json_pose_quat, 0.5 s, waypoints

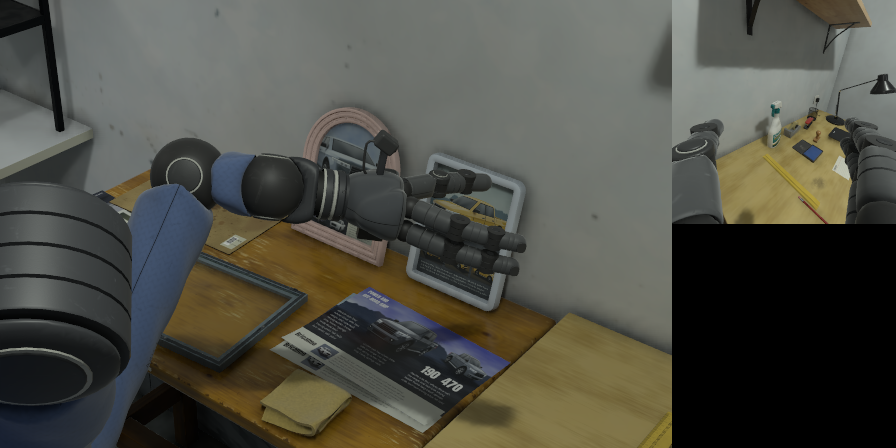R 515 -687 382, -5 -98 -17, -100 4 5, 152, tips 0 -92 177, 15 90 178, -15 90 178. Camera -600 -374 1064, 85 -10 -52, -11 -99 1
{"arm": {"position": [0.515, -0.687, 0.382], "rotation": [0.477, 0.541, -0.541, 0.433], "gripper": 0.152, "thumb": [0.000, -0.092, 0.177], "index": [0.015, 0.090, 0.178], "middle": [-0.015, 0.090, 0.178]}}

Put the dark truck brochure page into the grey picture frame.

{"arm": {"position": [0.642, -0.650, 0.249], "rotation": [0.335, 0.699, -0.473, 0.419]}}
